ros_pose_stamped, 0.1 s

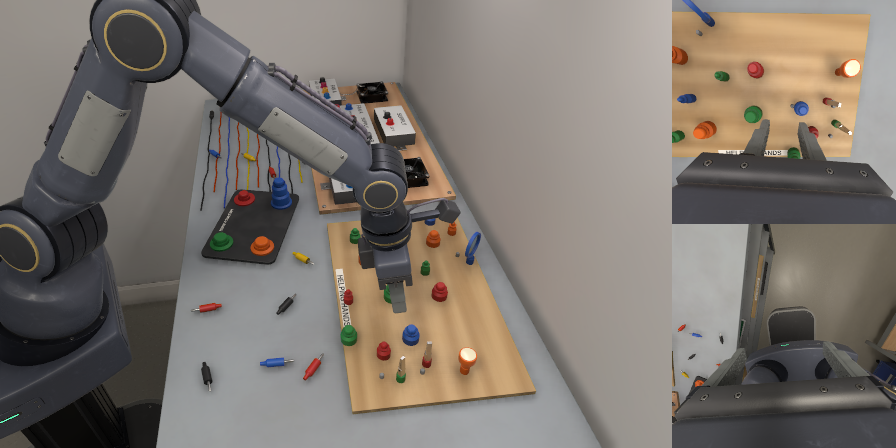R 304 54 324, 0 0 -100, 0 -100 0, 110. L 272 639 84, 6 14 -99, 91 -42 0, 40. Base. Camera 711 337 671, -70 32 -64, 44 90 -3
right_pose: {position: {x: 0.3041, y: 0.0542, z: 0.3240}, orientation: {x: 1.000, y: 0.000, z: -0.001, w: 0.001}}
right_gripper: {position: 0.1100}
left_pose: {position: {x: 0.2724, y: 0.6386, z: 0.0838}, orientation: {x: -0.841, y: -0.535, z: -0.063, w: 0.041}}
left_gripper: {position: 0.0402}
base: {forward: 0.0000, left: 0.0000, turn_left: 0.000}

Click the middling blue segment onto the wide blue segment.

right_pose: {position: {x: 0.3044, y: 0.0542, z: 0.3238}, orientation: {x: 1.000, y: 0.000, z: -0.001, w: 0.000}}
left_pose: {position: {x: 0.3050, y: 0.6430, z: 0.0674}, orientation: {x: -0.842, y: -0.535, z: -0.061, w: 0.038}}
